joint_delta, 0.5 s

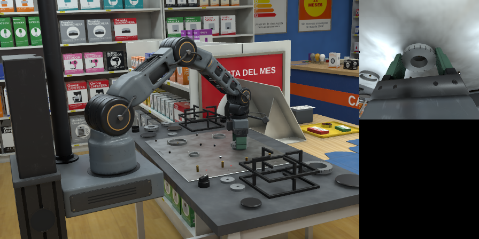R joints -14 52 77 0 51 37, 595 139 25, 0 0 -100, -39 -92 0, 68. Torso joints 530. Base. Camera -214 -1127 470, 39 89 -22, 91 -41 -5

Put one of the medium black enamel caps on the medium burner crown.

R500500499499501501510
